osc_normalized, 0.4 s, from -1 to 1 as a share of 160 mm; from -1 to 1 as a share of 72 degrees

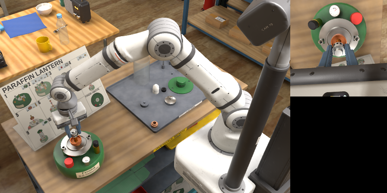R 426 466 174, 0 0 -100, 14 99 0, 27. Base. Camera -321 721 1074, 56 -45 -69, -63 -78 0

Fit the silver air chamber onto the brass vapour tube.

[0.000, -0.005, 0.003, 0.000, 0.000, 0.000, 1.00, 0.000, 0.000, 0.000]
